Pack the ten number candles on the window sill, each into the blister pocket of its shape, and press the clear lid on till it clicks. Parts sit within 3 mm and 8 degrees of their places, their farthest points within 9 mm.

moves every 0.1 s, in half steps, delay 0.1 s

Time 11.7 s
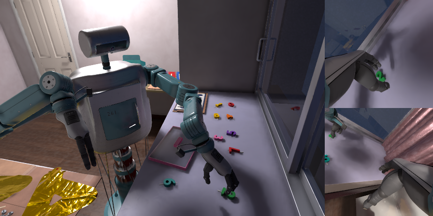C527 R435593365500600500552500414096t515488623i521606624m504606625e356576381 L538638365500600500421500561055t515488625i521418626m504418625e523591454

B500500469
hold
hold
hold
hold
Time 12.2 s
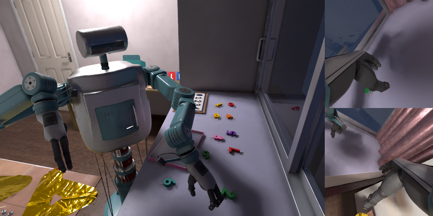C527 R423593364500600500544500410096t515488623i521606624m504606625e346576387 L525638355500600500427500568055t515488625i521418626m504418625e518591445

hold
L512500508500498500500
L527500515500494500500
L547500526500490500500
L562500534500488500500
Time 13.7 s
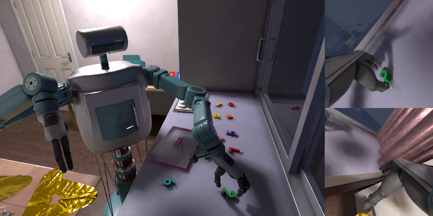C527 R423593364500600500544500410096t515488623i521606624m504606625e346576387 L550645369500600500416500554055t515488625i521418626m504418625e533595457

hold
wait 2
L500508500500498500500
L501514499
L501516499
L500516500t500497500i500502500m500503500
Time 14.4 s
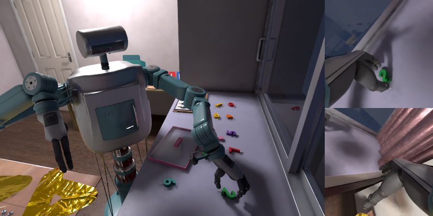C527 R423593364500600500544500410096t515488623i521606624m504606625e346576387 L551646369500600500415500553055t515488625i521418626m504418625e533596456

L499516501t500495500i500505500m500505500
L500514500m500505500
L500510500t500496500i500505500m500505500
Lt500496500i500505500m500505500
L500500500t500496500i500505500m500505500
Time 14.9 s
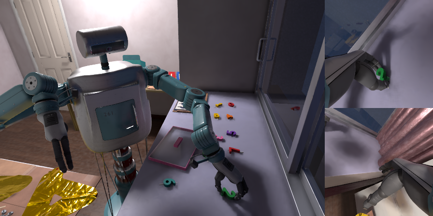C527 R423593364500600500544500410096t515488623i521606624m504606625e346576387 L551650369500600500415500553044t515483625i521423626m504424625e532598456

Lt500500499i500501500m500501500
Lt500495499i500503499m500501499
Lt500490498i500505499m500502499
Lt501487498i500507499m500504499
hold
Li500508499m500505499
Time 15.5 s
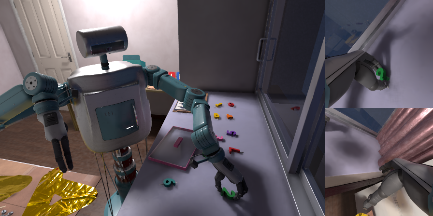C527 R423593364500600500544500410096t515488623i521606624m504606625e346576387 L551650369500600500415500553041t515481624i521426625m504426625e532598456

hold
L500498500
L500482500
L500464500
L500448500
L500444500
L500460500
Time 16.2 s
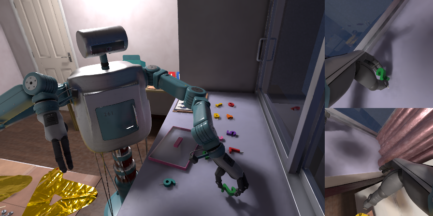C527 R423593364500600500544500410096t515488623i521606624m504606625e346576387 L551643369500600500415500553040t515482624i522426625m504426625e533595456

hold
hold
hold
B500500503
B500500513
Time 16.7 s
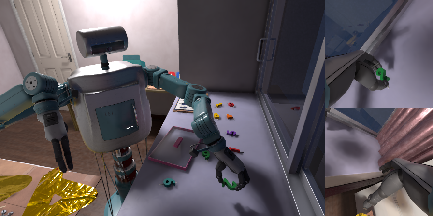C527 R423593364500600500544500410096t515488623i521606624m504606625e346576387 L551638369500600500415500553040t515482624i522426625m504426625e533593456

B500500526
B500500539
B500500551
B500500560
B500500567
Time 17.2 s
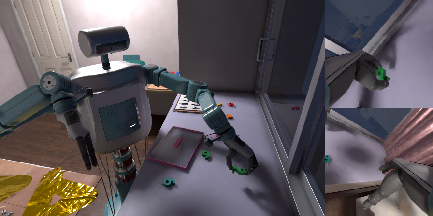C527 R444593366500600500558500419096t515488623i521606624m504606625e365576376 L570638392500600500408500539040t516482624i522426625m504426625e538593475

B500500571
B500500573
B500500571
B500500567
B500500561
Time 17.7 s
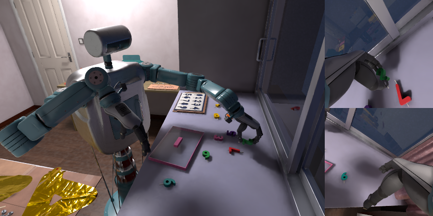C527 R476593375500600500576500435096t515488623i521606624m504606625e392576366 L590638432500600499401500515040t516482624i522426625m504426625e540593501

B500500552
B500500541
L500500500503500500500 B500500528
B500500515
L499498499
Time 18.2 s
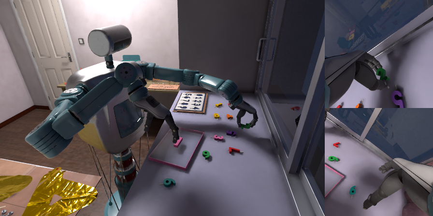C527 R494593385500600500586500449096t515488623i521606624m504606625e416576363 L598638460500600500400500499040t516482624i522426625m504426625e536593522

hold
hold
hold
hold
L495500511
L487500526500502500500
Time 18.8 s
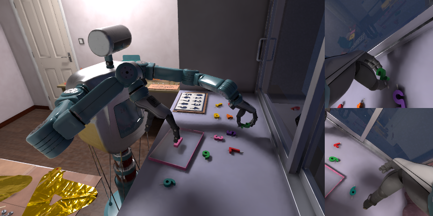C527 R495593385500600500586500449096t515488623i521606624m504606625e417576363 L598638460500600501400500498040t516482624i522426625m504426625e536593523

L480500547500504500500
L473500563500506500500
L465500580500506500500
L459500593500506503500
L455500597500508503500
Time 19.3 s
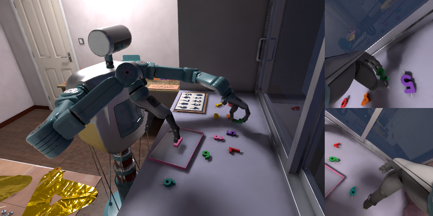C527 R495593385500600500586500449096t515488623i521606624m504606625e417576363 L592638474501600501400501502040t516482624i522426625m504426625e538595542

L455500600501508501500e478492614
L455500600501508501500e469486611
L456502599500508503500e460484609
L456502599499508501500
L455500600500508500500
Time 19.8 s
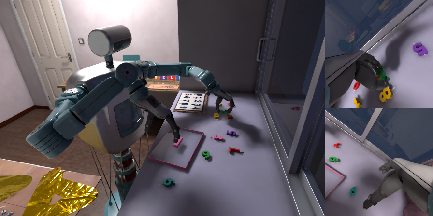C527 R495593385500600500586500449096t515488623i521606624m504606625e417576363 L580638500501600501400500510040t516482624i522426625m504426625e531593572

L455498600501508501500
L456500599500510503500
L456502599500508503500
L456500599501508501500i499508499
L456500599500508500500
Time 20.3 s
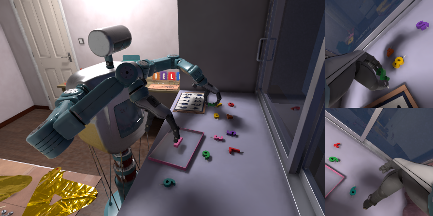C527 R495593385500600500586500449096t515488623i521606624m504606625e417576363 L568638527500600500402500518040t516482624i522426625m504426625e512585598

L456500599500508500500
L456502596500508503500
L460506589501508501500e407460531
L469518570
L479530549500502500500
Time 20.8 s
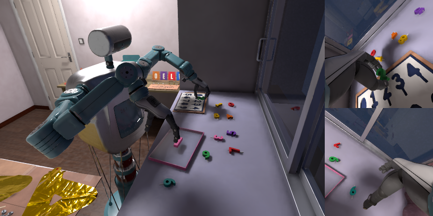C527 R494593385500600500586500449096t515488623i521606624m504606625e417576363 L557639553500600501403500525040t516482624i521426626m504426625e486572612

L489532526499502501500
L497524509
L500514503
L500506500
hold
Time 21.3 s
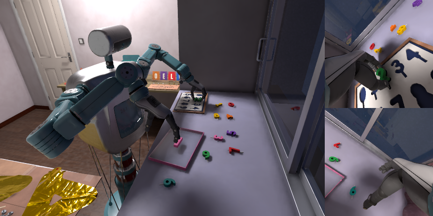C527 R495593385500600500586500449096t515488623i521606624m504606625e417576363 L554645560500600500404500527040t516482624i521426626m504426625e481570613

hold
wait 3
L500504500500502500500
L501506499
L500510500500502500500
L500512500
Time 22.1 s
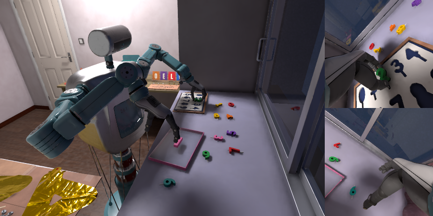C527 R495593385500600500586500449096t515488623i521606624m504606625e417576363 L554646560500600500404500528040t516482624i521426626m504426625e481570613

hold
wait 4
L500504500t500494499i499504499m501502499
Lt500501500i500501500m500501500
Li500499500m500499500
Lt500501500i500498500m500498500
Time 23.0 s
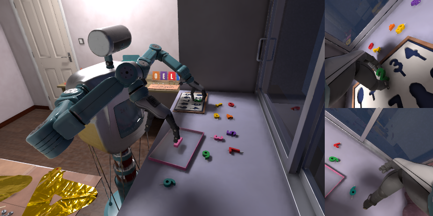C527 R494593385500600500586500449096t515488623i521606624m504606625e417576363 L554647560500600500404500528042t515483624i521427625m504426625e482571613

L500502500t500501500i500497500m500497500
L500498500t500502500i500496500m500496500
L500488500t500503500i500494500m500496500
L504474498t500502500i500494500
L518462495500494500500t500501500i500497500
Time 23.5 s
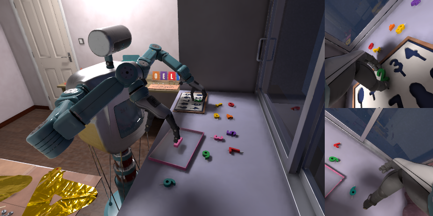C527 R495593385500600500586500449096t515488623i521606624m504606625e417576363 L554645560500600500404500528050t515486624i521422625m504421625e481570613

L539458488500486500500t500496500i500503500m500503500
L569470477500474500500t500494500i500505500m500505500
L591486471500466500500i500505500
L602496468501464499500t500497500i500501500m500501500
L604498466501462499500t500494499i500504499m500502499
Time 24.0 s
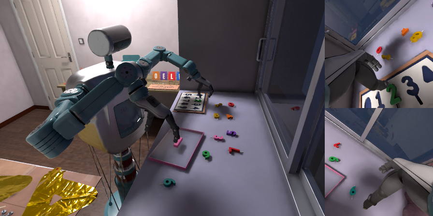C527 R494593385500600500586500449096t515488623i521606624m504606625e417576363 L568638555500600500401500511043t515482624i521424625m504425625e493575609

L604498466501462499500t500501500i500501500m500501500
L602500468501462499500t500496500i500504500m500502500
L600502468501464499500t500502501i500500501m500500501e583538421
L594506471501466499500m500499500e571530419
L574516477501474499500t500502500e557520428
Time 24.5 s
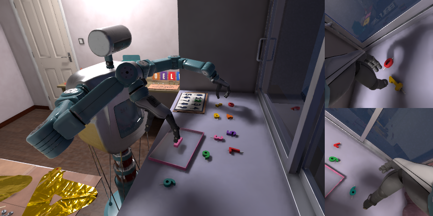C527 R495593385500600500586500449096t515488623i521606624m504606625e417576363 L595638546499600500403499477037t515479624i521427625m504427625e518588592

L553528484500482497500e537520447
L531528494500490497500
L513524498501494499500
L503514500501498499500
hold
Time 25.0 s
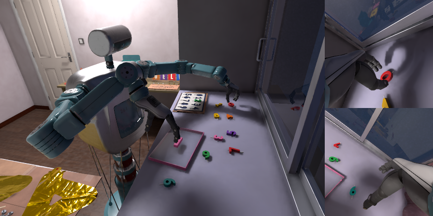C527 R495593386500600500586500449096t515488623i521606624m504606625e417576363 L607644542499600500408499462040t515481624i521426626m504425625e527593579

L500502500
hold
hold
hold
hold
L500512500
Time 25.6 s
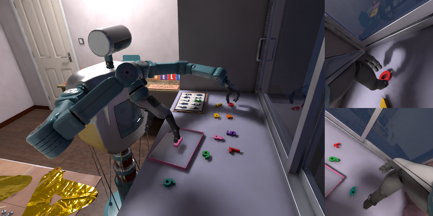C527 R495593385500600500586500449096t515488623i521606624m504606625e417576363 L607645542500600500408500462040t515481624i521426626m504425625e527593579

L500524500t500497500i500505499m500502500
L500524500t500495500i500507499m500505500
L500518500i500506500
Lt500496500i500504500m500505500
Lt500496500i500504500m500504500
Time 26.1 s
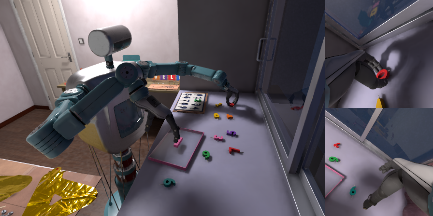C527 R495593385500600500586500449096t515488623i521606624m504606625e417576363 L607650542500600500408500462031t515477624i521432625m504430625e527595579

Lt500501500i500501500m500504500
Lm500505500
Lt500495499i500503499m500500499
L500502500t501489498i500506498m500500499
Lt501485497i500507498m500501499
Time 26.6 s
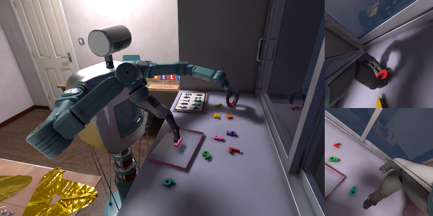C527 R495593385500600500586500449096t515488623i521606624m504606625e417576363 L607649542500600500408500462028t515477624i521434625m504433625e527595579

Lt501488497m500503499
Li500508498
hold
L500498500
L500486500
L499472501
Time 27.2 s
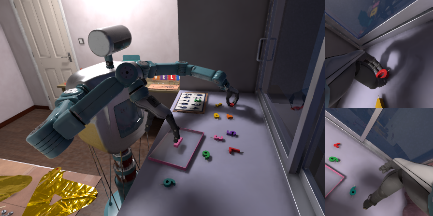C527 R495593385500600500586500449096t515488623i521606624m504606625e417576363 L607650542500600500408500462026t515474624i522434625m504432625e527595579

L490454510500494500500
L477444522500486500500
L459458538500476500500
L446478551500466500500
L439494558500462500500
